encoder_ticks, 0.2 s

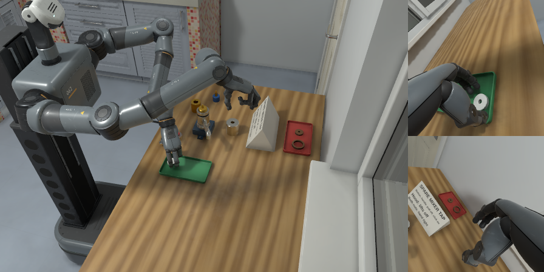R joints 92 30 -54 47 -111 73 -165, 724 16 292, 2 -3 -100, 94 34 1, 60, tips 17 8 123, 27 85 124, 6 85 125, -13 40 67. L joints 82 53 -103 124 38 -34 57, 463 -43 27, 1 -2 -100, -53 85 -2, 47, tips 16 -15 123, 26 -79 125, 6 -79 125, -13 -41 66. Torso joints 591. Base. Camera 840 -939 1077, -18 69 -70, 98 22 -4
3097,2387,1438,2588,784,2875,170,60,17,8,123,27,85,124,6,85,125,-13,40,67,2981,2656,876,3454,2485,1666,2700,47,16,-15,123,26,-79,125,6,-79,125,-13,-41,66,591,0,0,2048

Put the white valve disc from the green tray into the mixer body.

3096,2386,1437,2589,783,2874,171,60,17,8,123,27,85,124,6,85,124,-13,40,67,2962,2650,879,3445,2467,1663,2705,38,17,-24,122,26,-74,124,6,-74,124,-13,-41,66,592,0,0,2048
